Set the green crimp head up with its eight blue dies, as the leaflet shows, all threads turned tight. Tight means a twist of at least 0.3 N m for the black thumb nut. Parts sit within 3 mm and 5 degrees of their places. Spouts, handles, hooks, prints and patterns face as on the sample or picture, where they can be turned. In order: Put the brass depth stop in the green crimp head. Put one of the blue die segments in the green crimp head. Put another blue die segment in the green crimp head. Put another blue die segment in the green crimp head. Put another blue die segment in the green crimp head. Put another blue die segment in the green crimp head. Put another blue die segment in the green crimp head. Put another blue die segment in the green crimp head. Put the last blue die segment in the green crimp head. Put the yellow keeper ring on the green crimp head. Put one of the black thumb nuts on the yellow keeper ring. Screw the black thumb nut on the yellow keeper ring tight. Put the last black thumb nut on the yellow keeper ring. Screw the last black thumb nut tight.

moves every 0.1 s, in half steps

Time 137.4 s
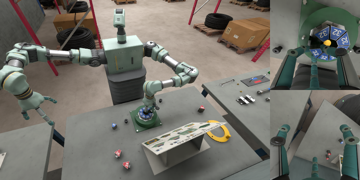C547 R382639337500600500596500530142t500418647i571541647m429541647e354586402 L527694382501600502454503411026t500525647i515489647m485488647e592629405

L502510502
hold
L502496502
hold
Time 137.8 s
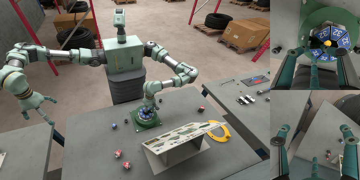C547 R382639337500600500596500530142t500418647i571541647m429541647e354586402 L527694382501600502454502411026t500525647i515489647m485488647e592629405

hold
hold
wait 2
Lt500497499i500502499m500503499
Lt500499500i500501500m500501500
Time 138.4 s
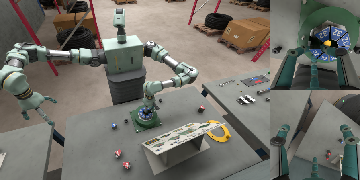C547 R382639337500600500596500530142t500418647i571541647m429541647e354586402 L527694382501600502454503411026t500525647i515489647m485488647e592629405

L502490502t500500499i501500500m499500500
L502478502t500501500i502500500m499500500
L502456502t500502500i503499500m497499500
L500434502t500503500i504499500m496499500
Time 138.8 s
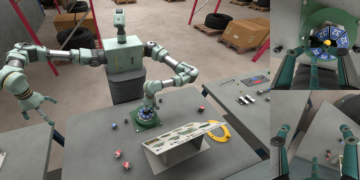C547 R382639337500600500596500530142t500418647i571541647m429541647e354586402 L527692382501600502454502411031t500528648i517487647m484487648e592628405

L490420500500498500500t500509499i512495499m487495499
L477416494t500507499i512496499
L444428482500494500500t500503499i509497499m491497499
L415446466500492500500t500499500i504499500
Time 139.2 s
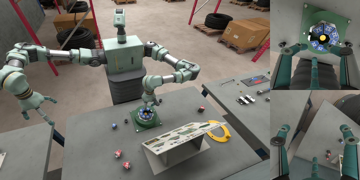C547 R382639337500600500596500530142t500418647i571541647m429541647e354586402 L524681381501600502455502411051t500535647i528483646m473483647e590620403

L379474451498490500500t500498500m499501500
L356500443498488502500
L341520436498486502500
L335534435498484502500
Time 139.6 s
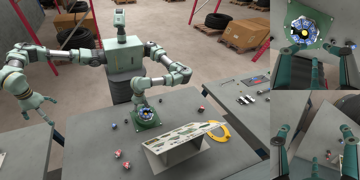C547 R382639337500600500596500530142t500418647i571541647m429541647e354586402 L505679373501600502460502408051t500533647i529483647m471483647e572619392

L335544435498484502500
L339552438498484502500e333548459
L346554439496486501500
L359554446496488501500
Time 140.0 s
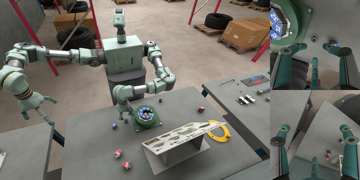C547 R382639337500600500596500530142t500418647i571541647m429541647e354586402 L480686363501600502468502405051t500533647i529483647m471484647e547625384

L388544457496490501500
L418534469498492502500
L452518483
L477508492
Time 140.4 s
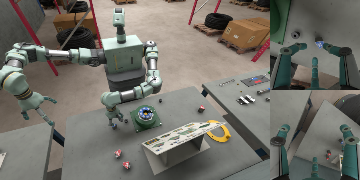C547 R382639337500600500596500530142t500418647i571541647m429541647e354586402 L465692356500600501472501404051t500533647i529483647m471484647e530629383

hold
hold
hold
hold
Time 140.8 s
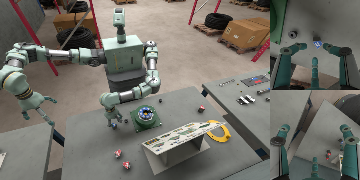C547 R382639337500600500596500530142t500418647i571541647m429541647e354586402 L464693356500600500473500404051t500533647i529483647m471484647e529630383

Lt500508500i491506500m509505500
Li489507501m511506501
Li489507500m512507500
Li492505500
